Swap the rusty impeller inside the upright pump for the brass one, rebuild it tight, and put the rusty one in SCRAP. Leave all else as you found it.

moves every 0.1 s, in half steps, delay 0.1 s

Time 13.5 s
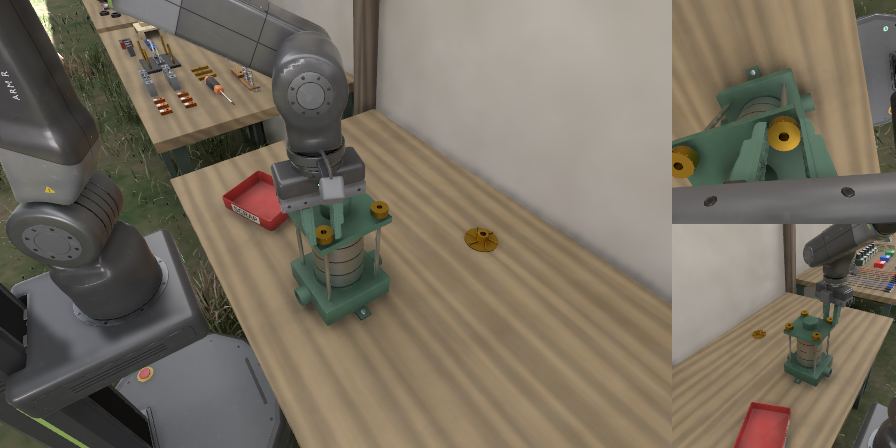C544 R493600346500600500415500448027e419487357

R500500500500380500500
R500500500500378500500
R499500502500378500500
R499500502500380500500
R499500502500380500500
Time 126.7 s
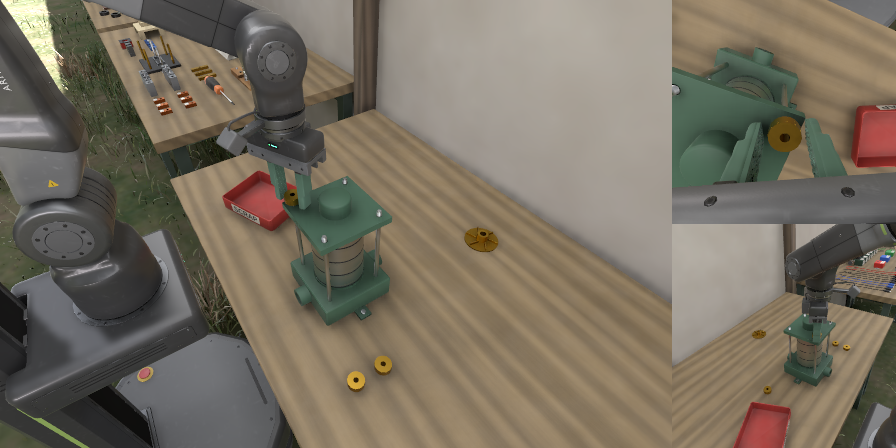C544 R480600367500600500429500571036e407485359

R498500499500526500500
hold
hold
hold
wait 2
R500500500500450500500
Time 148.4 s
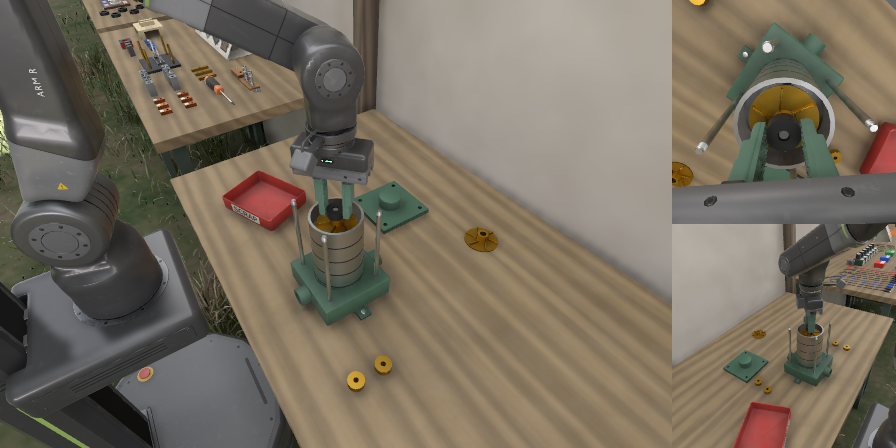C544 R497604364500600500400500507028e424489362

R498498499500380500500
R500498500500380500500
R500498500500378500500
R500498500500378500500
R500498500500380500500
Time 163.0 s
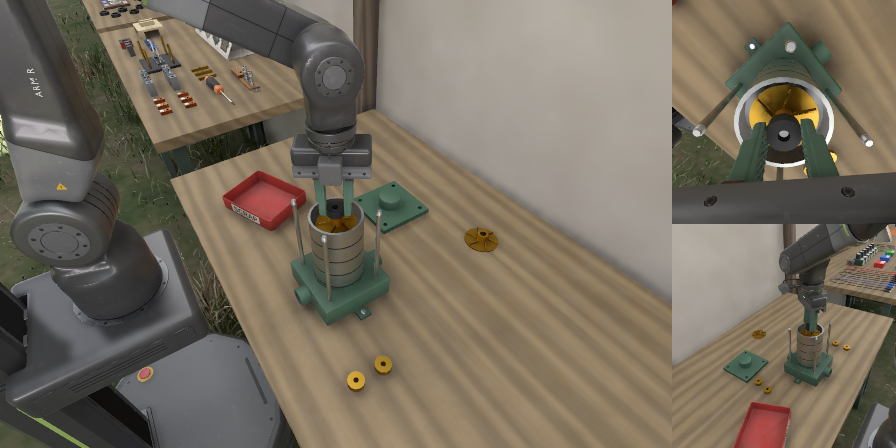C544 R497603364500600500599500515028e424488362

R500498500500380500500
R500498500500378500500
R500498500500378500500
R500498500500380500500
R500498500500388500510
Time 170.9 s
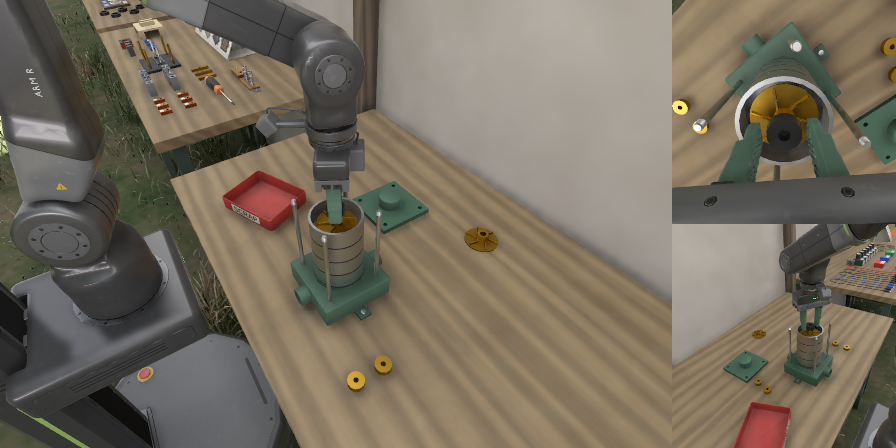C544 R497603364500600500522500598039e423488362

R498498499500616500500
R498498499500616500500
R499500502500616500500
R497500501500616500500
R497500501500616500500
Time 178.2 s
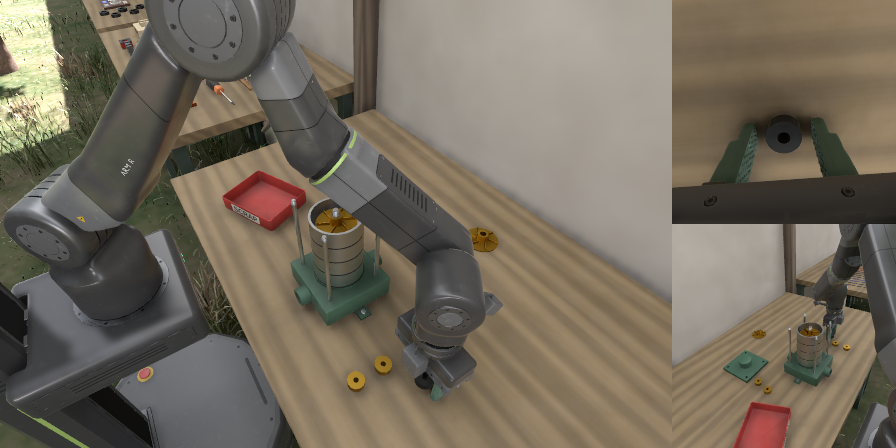C544 R531651315500600500552500415048e477522341

hold
R497496501
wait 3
R497478501
R497452501
R496424503
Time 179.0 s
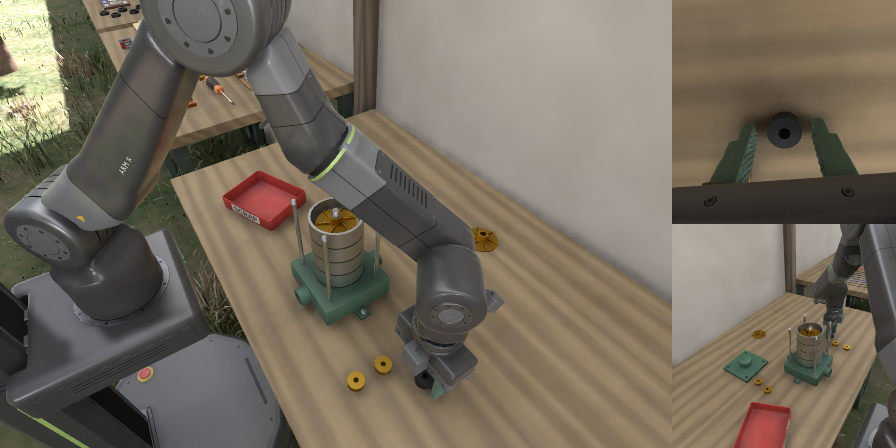C544 R530648315500600500553500415048e476520341

R496404504
R493394510
R488394514500500500497
R484396523
R477398531
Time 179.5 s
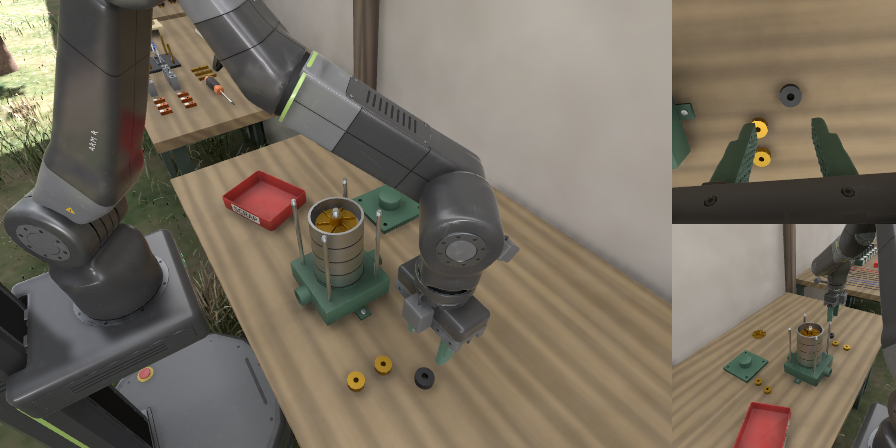C544 R528619318500600500552500415045e459505345

R470404541
R463412551
R458424561
R451436569
R447450578
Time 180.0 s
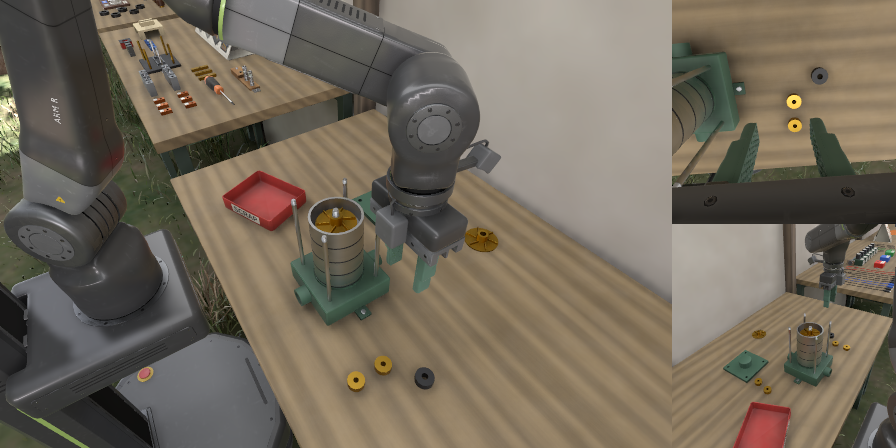C544 R520599331500600500552500415045e444496351

R442462583500500500497
R440476586500500500497
R441486585
R447498578
R451510569
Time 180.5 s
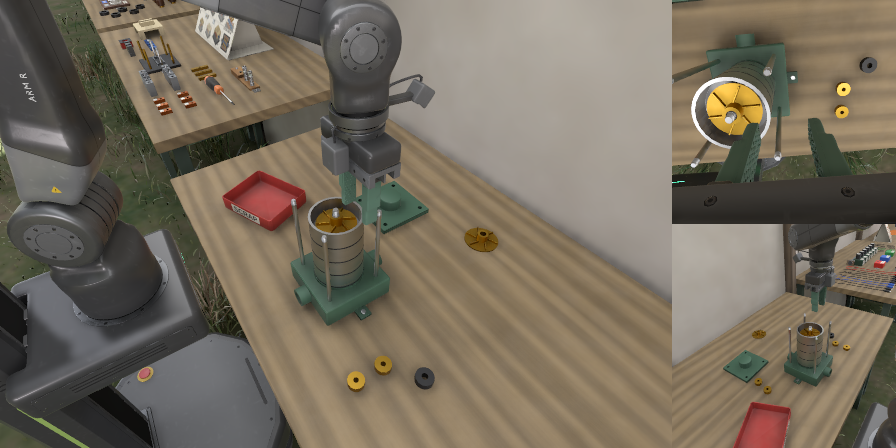C544 R505592353500600499552499415042e425489358

R461530554
R473546540
R485552521
R495546506
R498538499
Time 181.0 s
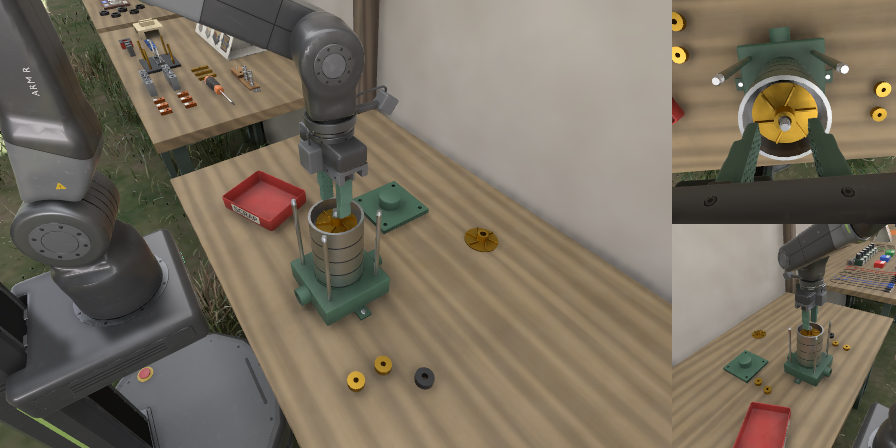C544 R497602364500600499552499415042e422488361

R500530500502500501460
R498516499500500500460
R498504499500500500460
hold
R499498502500500500475
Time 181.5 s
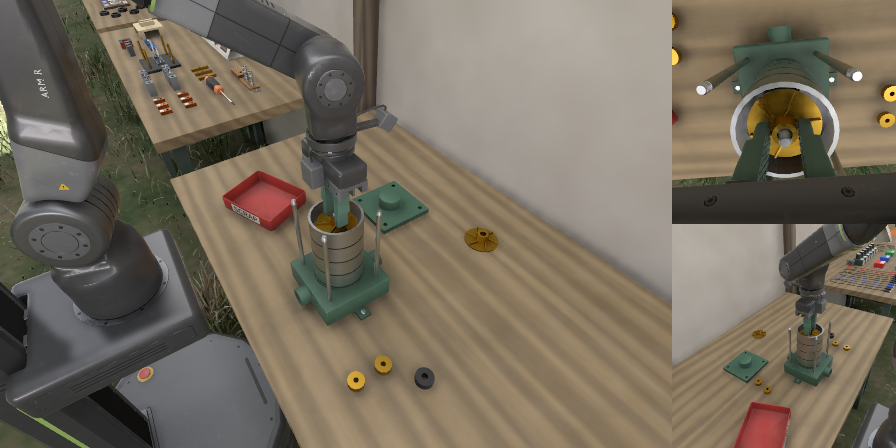C544 R497607364500600500552500415021e426489362

R499500502
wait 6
R499484502
R499466502
R497456501
R499452497
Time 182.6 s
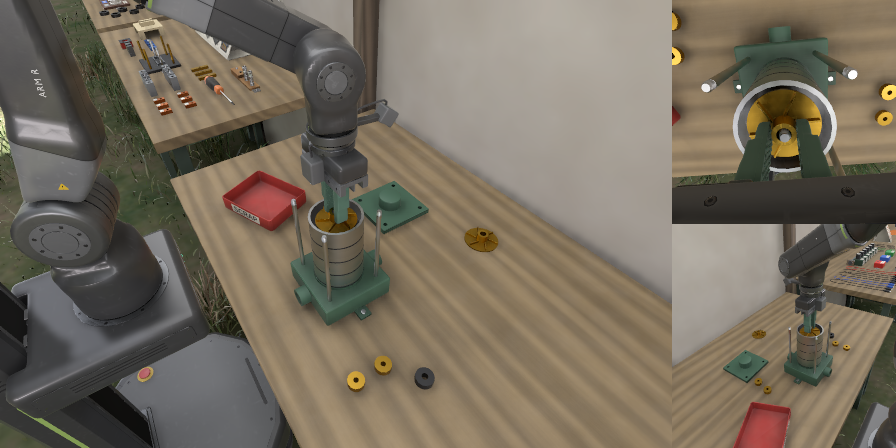C544 R497603364499600500552500415021e423488362

R504448484
R509448469
R517460448
R524478431
R528494418
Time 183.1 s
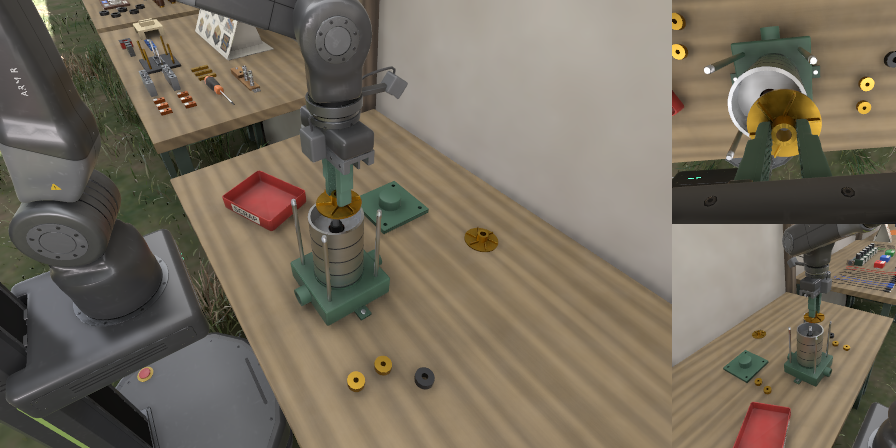C544 R499591357500600500553500415021e419487359

R530502410
R533508404
R532514402
R531522404
R531530408
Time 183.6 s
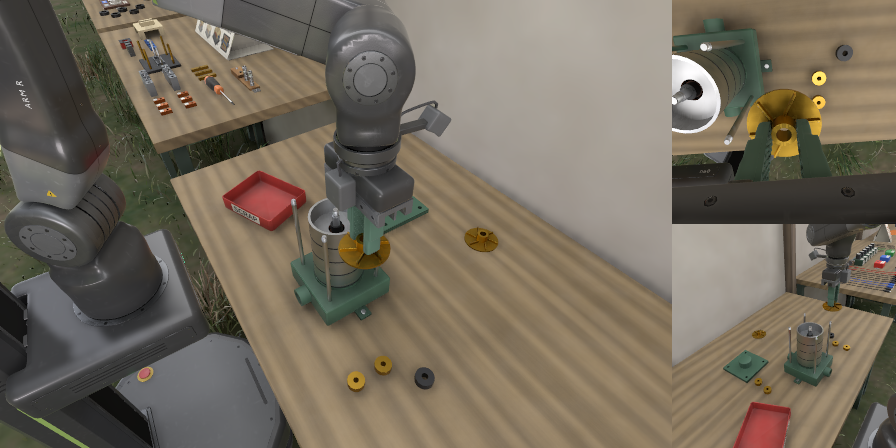C544 R508593333499600500552501415021e430490353

R531540413
R529550416
R524562422
R521572432
R519582445
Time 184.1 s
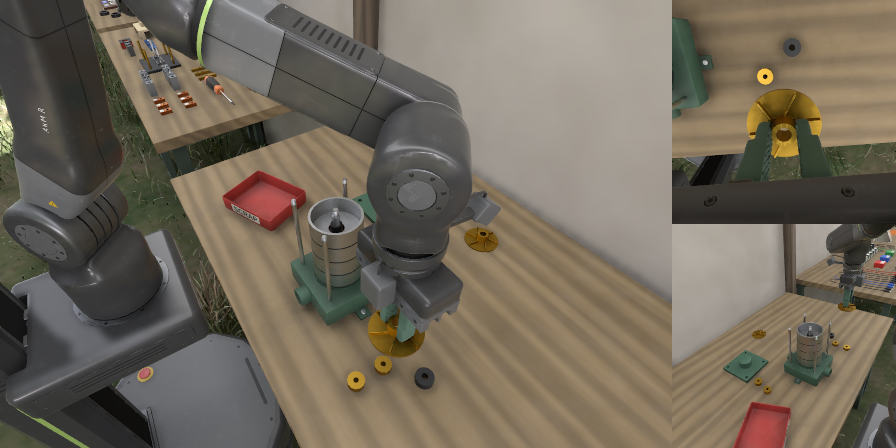C544 R517605309499600500552501415021e446497343

R515588456
R510594467
R506598476
R503598486
R501592494
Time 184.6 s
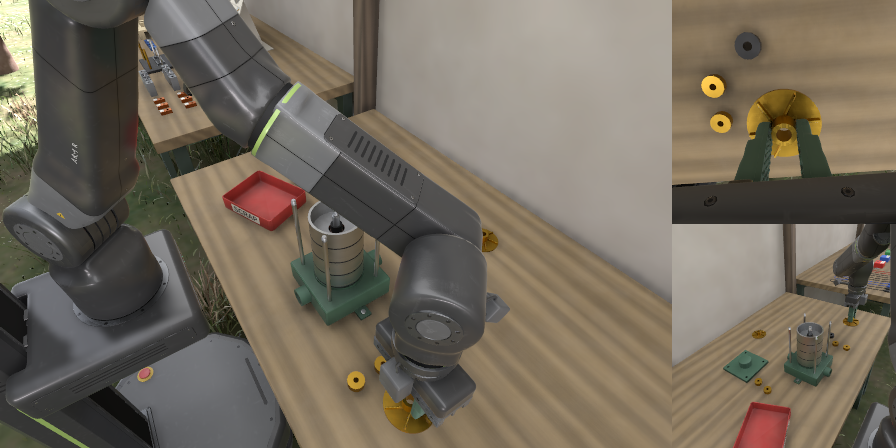C544 R521633297499600500552500415021e465512333

R498572499
R497550501
R497528501
R497514501501500498521
hold
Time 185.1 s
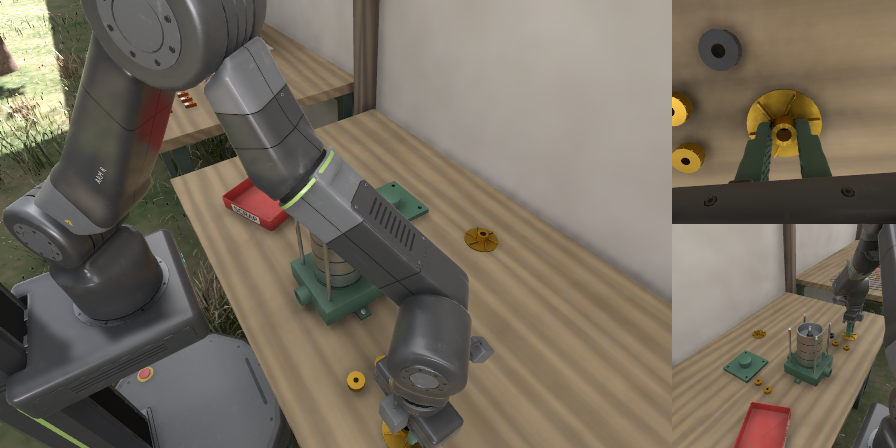C544 R521648297500600500552500415021e472519330

R497502501500500500500
hold
hold
hold
hold
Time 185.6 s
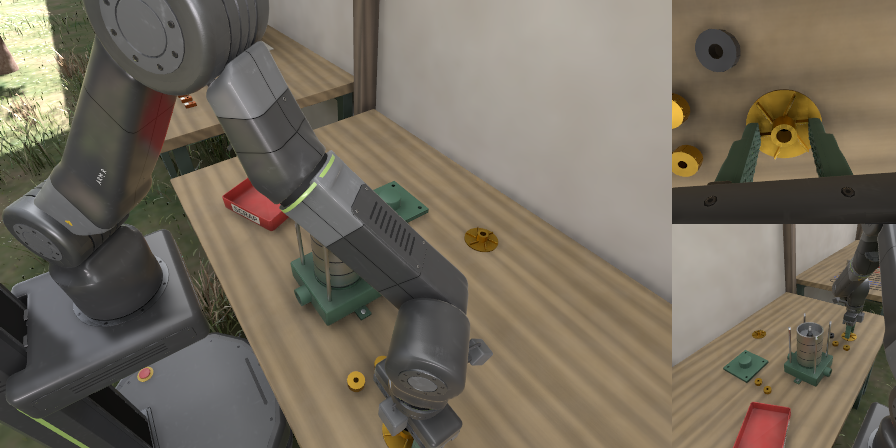C544 R521649296500600500552500415042e472519330

hold
R497476501
R497452501500500500507
R498426504
R496408507500500500515
R493398514
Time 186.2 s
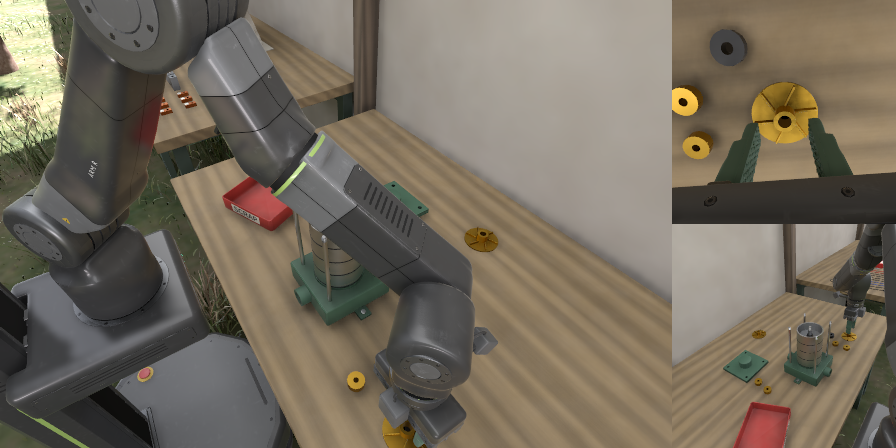C544 R521640297500600500552500415042e467514332

R491398522500500500523
R488400532
R484406541500500500507
R479414554
R475422566500500500508
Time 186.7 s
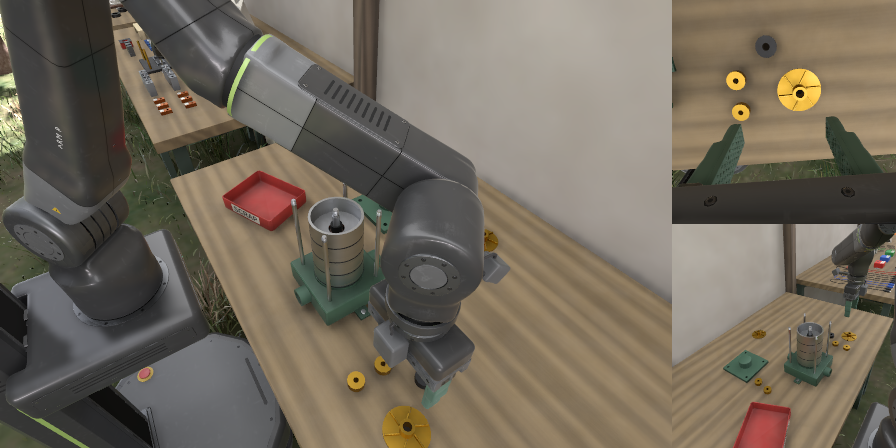C544 R518611305500600500553500415072e448499342

R472432573
R470442581502500501508
R468454589
R466464593500500500507
R465472595
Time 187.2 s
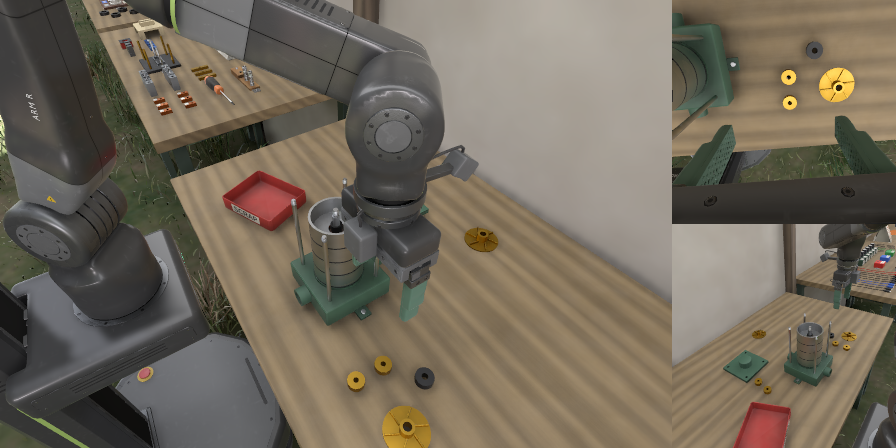C544 R511595326500600500552500415095e432491352

R465480596500500500508
R465488596
R465494595502500501506
R467500587
R473510576
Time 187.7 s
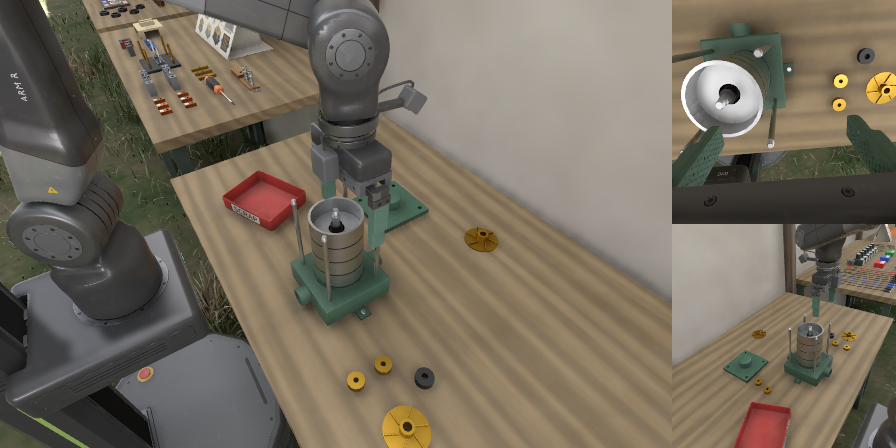C544 R501592352500600500552499415109e420487359

R479530559
R485550544
R491558522
R496556507
R497552501
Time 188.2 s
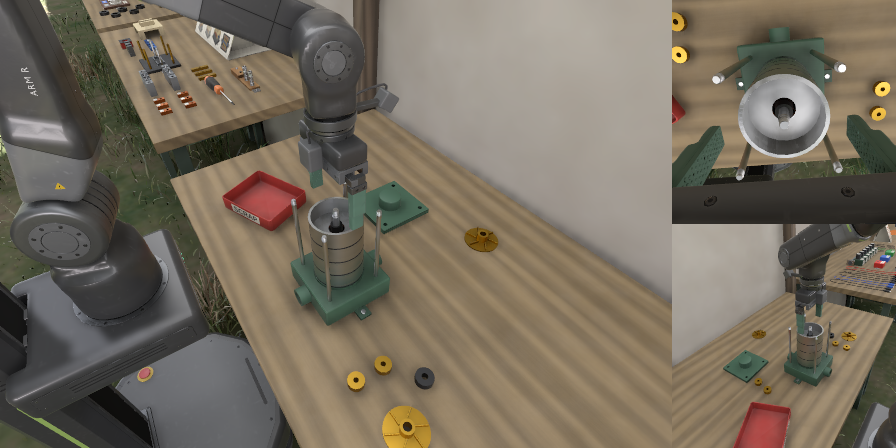C544 R497603364500600500552500415109e424489362

R500544500500500500460
R498526499500500500460
R498508499500500500460
R498498499500500500460
R497498501500500500490
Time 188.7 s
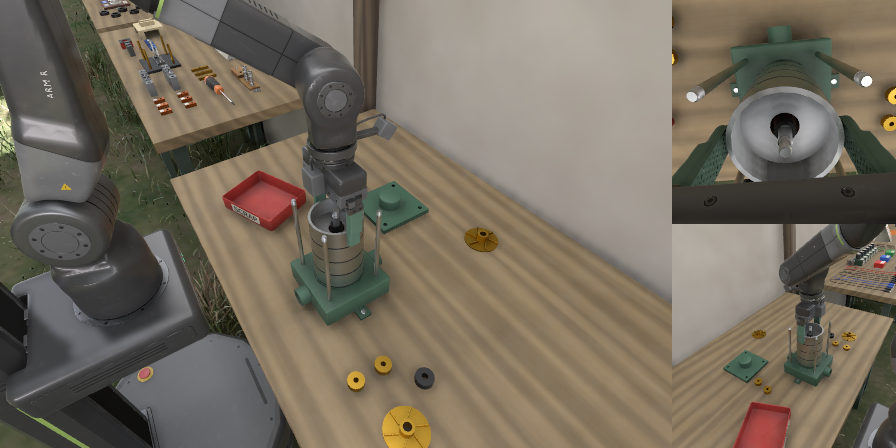C544 R497610364500600500552500415091e428490363

R497498501500500500490
R498498499500500500490
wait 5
R499474502
R499448502
R497434501
R498432504
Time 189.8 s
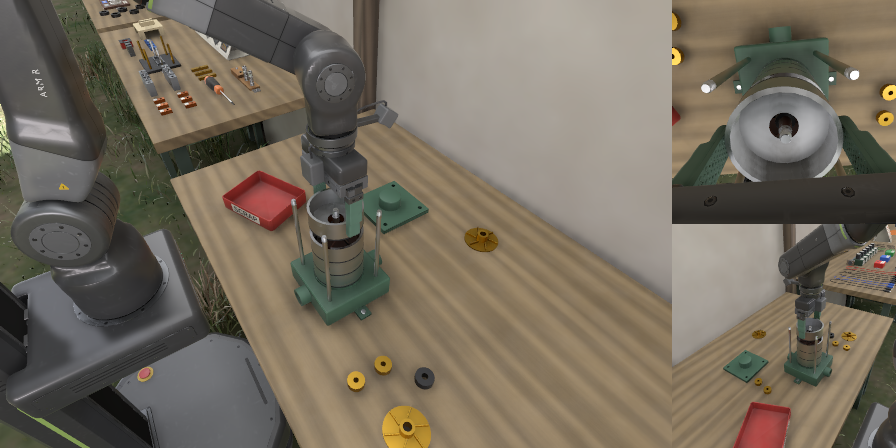C544 R497604364500600500552500415091e425489362

R500434518
R497440537
R496458561
R496478579
R497494595
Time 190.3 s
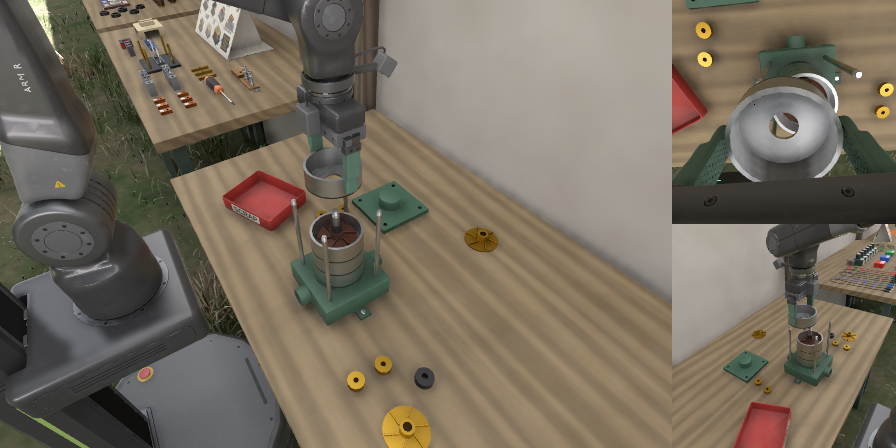C544 R497590376500600500552500415091e417487363

R496500606
R495504612
R495510612
R496518610
R497526608
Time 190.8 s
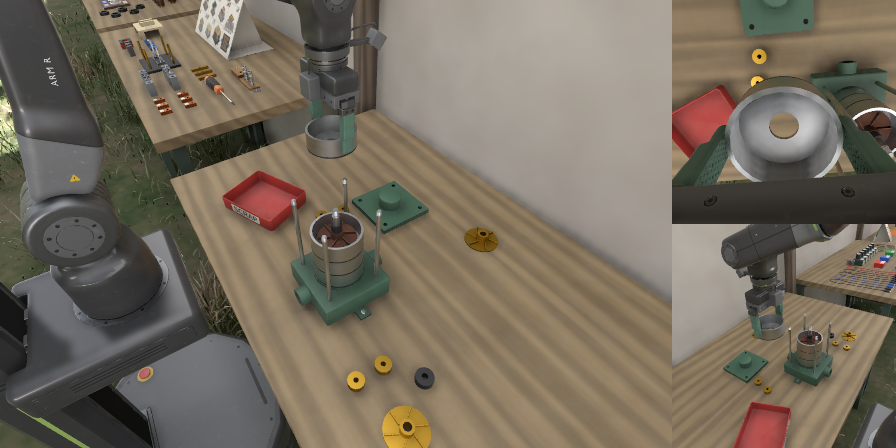C544 R496592405500600499552500415091e422489373

R496536606
R496544601
R495556594
R497566586
R496580574
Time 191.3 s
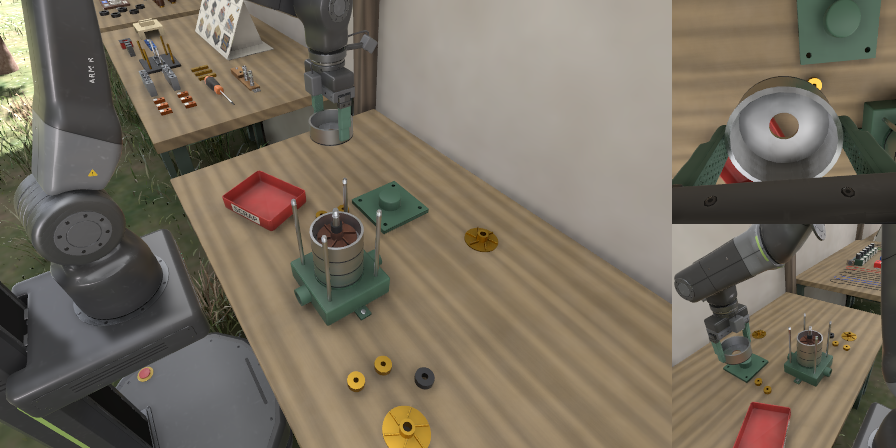C544 R495606432500600499552500415091e431496390

R498588562
R498596548
R498602535
R499606520
R500602509
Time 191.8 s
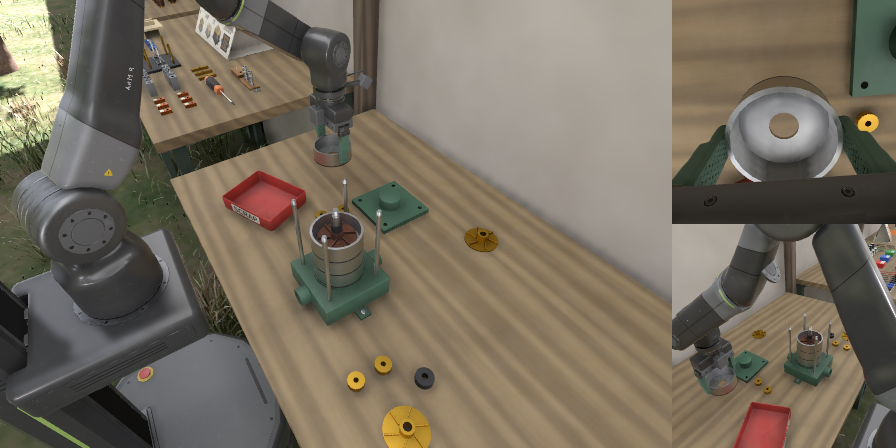C544 R494630444500600500552500415091e439506404

R499580502
R499556497
R500530496
R500516496500500500518
R499506497
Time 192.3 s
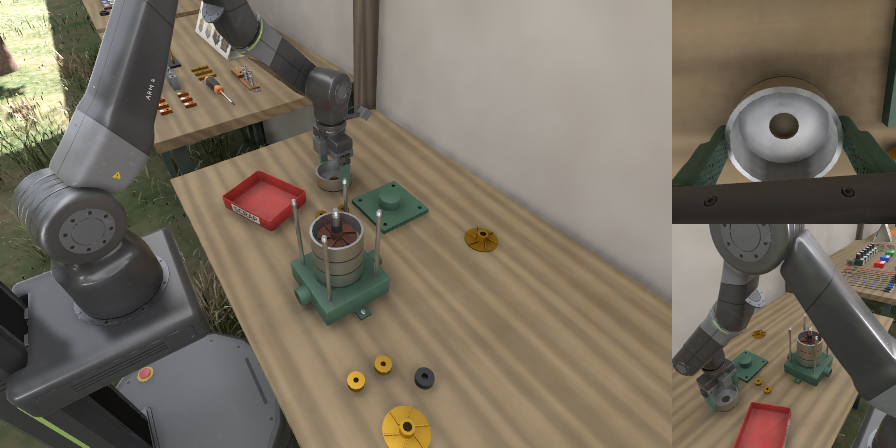C544 R494647445500600500552500415091e446516413

hold
hold
hold
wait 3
R500498496
hold
